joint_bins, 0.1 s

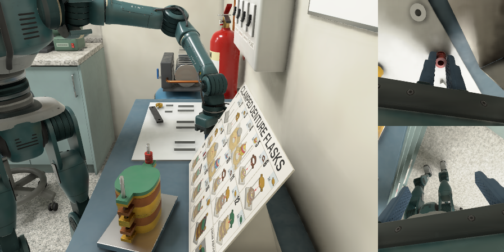R joints 119 47 -94 114 -65 98 -112, 378 -176 1225, 0 0 -100, 0 -100 0, 110. L joints 73 65 -104 80 -92 59 21, 449 442 871, 1 -2 -100, 8 -100 2, 18. Torso joints 501. Base. Camera 1038 -150 1347, -69 58 -43, 65 76 0

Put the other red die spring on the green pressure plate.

128 128 128 128 128 128 128 255 131 135 129 137 126 132 135 1 128 128 128 128
